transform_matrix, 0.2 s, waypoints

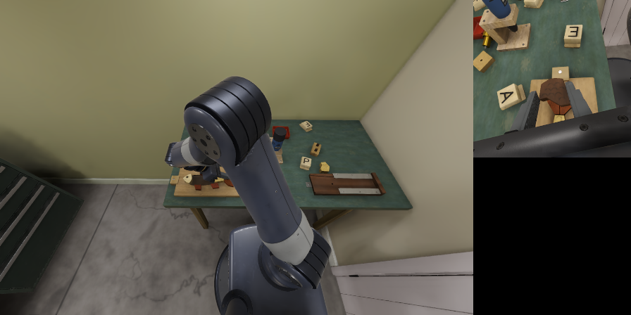R 363 182 92, 16 -67 -72, -97 -23 -1, 43. Base. Camera 13 154 673, 58 -1 -81, -1 -100 0
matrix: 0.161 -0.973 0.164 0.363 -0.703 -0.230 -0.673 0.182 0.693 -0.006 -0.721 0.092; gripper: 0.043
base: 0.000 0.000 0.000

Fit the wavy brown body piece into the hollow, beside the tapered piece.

matrix: 0.092 -0.992 0.087 0.365 -0.733 -0.127 -0.668 0.242 0.674 -0.002 -0.739 0.080; gripper: 0.029
